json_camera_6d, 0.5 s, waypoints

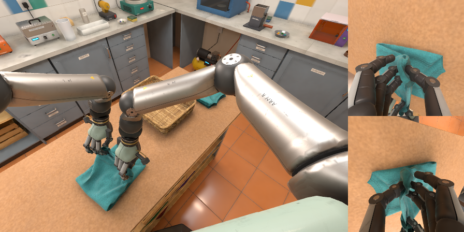R -185 211 644, -20 83 53, -53 36 -77, 3, tips 0 -11 144, 23 26 145, 0 10 148, -23 1 147. L -313 145 701, -20 83 51, 53 -35 77, 2, tips 0 6 144, 23 -32 146, 0 -13 150, -23 1 146. Base. Camera 721, 0 -65 -76
{"right": {"position": [-0.185, 0.211, 0.644], "rotation": [0.825, 0.433, -0.364, -0.528, 0.361, -0.769], "gripper": 0.003, "thumb": [0.000, -0.011, 0.144], "index": [0.023, 0.026, 0.145], "middle": [0.000, 0.010, 0.148], "ring": [-0.023, 0.001, 0.147]}, "left": {"position": [-0.313, 0.145, 0.701], "rotation": [-0.824, -0.426, 0.373, 0.531, -0.349, 0.773], "gripper": 0.002, "thumb": [0.000, 0.006, 0.144], "index": [0.023, -0.032, 0.146], "middle": [0.000, -0.013, 0.150], "ring": [-0.023, 0.001, 0.146]}, "base": [0.000, 0.000, 0.000]}

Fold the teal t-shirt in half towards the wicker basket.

{"right": {"position": [-0.173, 0.221, 0.681], "rotation": [0.823, 0.433, -0.367, -0.524, 0.331, -0.785], "gripper": 0.000, "thumb": [0.000, 0.003, 0.137], "index": [0.023, 0.027, 0.145], "middle": [0.000, -0.004, 0.142], "ring": [-0.023, -0.008, 0.142]}, "left": {"position": [-0.301, 0.155, 0.738], "rotation": [-0.824, -0.430, 0.369, 0.522, -0.323, 0.789], "gripper": 0.000, "thumb": [0.000, -0.009, 0.136], "index": [0.023, -0.032, 0.146], "middle": [0.000, 0.005, 0.142], "ring": [-0.023, 0.007, 0.142]}, "base": [0.000, 0.000, 0.000]}
